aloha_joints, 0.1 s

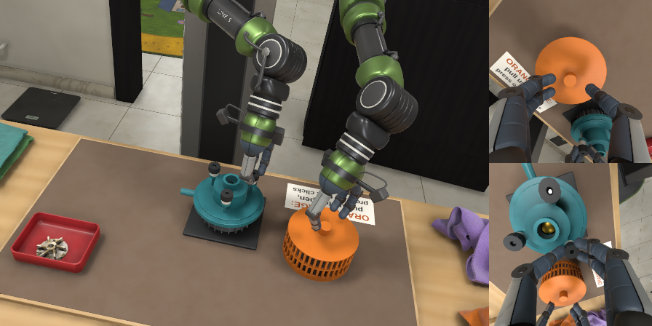R joints -33 12 71 -31 -69 -111, 482 8 129, -10 5 -99, -88 47 11, 13, tips 0 -15 145, 12 14 146, -12 16 147. L joints -4 20 58 35 -58 115, 589 138 122, -2 3 -100, 57 -82 -3, 45, tips 0 32 145, 12 -30 146, -12 -30 146. Torso joints 823. Base. Camera 1149 -153 740, -74 16 -65, 10 99 12
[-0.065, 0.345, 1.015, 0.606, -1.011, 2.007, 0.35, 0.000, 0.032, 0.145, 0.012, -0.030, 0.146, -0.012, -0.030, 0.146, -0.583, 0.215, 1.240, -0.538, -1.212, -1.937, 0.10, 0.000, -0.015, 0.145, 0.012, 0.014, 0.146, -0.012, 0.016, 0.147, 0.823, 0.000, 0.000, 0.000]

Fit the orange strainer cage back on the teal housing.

[-0.065, 0.344, 1.017, 0.606, -1.012, 2.008, 0.35, 0.000, 0.032, 0.145, 0.012, -0.030, 0.146, -0.012, -0.031, 0.146, -0.595, 0.278, 1.152, -0.585, -1.457, -1.500, 0.00, 0.000, -0.006, 0.142, 0.012, 0.008, 0.143, -0.012, 0.008, 0.144, 0.823, 0.000, 0.000, 0.000]
